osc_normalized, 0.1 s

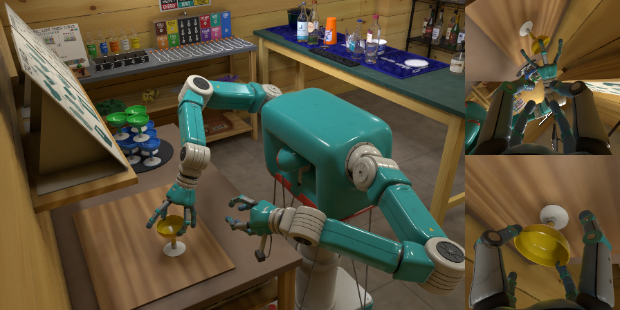R 563 40 101, 45 9 -89, -19 98 0, 75, tips 0 -48 123, 75 0 122, 0 40 123, -76 0 121. L 440 214 211, 39 -88 -28, 91 41 -2, 36, tips 0 24 123, 25 0 123, 0 -25 123, -25 0 123. Base. Camera 802 993 871, -37 -79 -49, -89 45 -5

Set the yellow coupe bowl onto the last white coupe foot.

[-0.001, 0.002, -0.012, 0.000, 0.000, 0.000, 0.04, 0.000, -0.035, 0.006, 0.000, 0.000, 0.000, 0.000, 0.047, 0.012, 0.000, 0.000, 0.000, 0.000, 0.000, 0.000, 0.000, 0.000, 0.000, 0.43, 0.000, 0.000, 0.000, 0.000, 0.000, 0.000, 0.000, 0.000, 0.000, 0.000, 0.000, 0.000, 0.000, 0.000, 0.000]
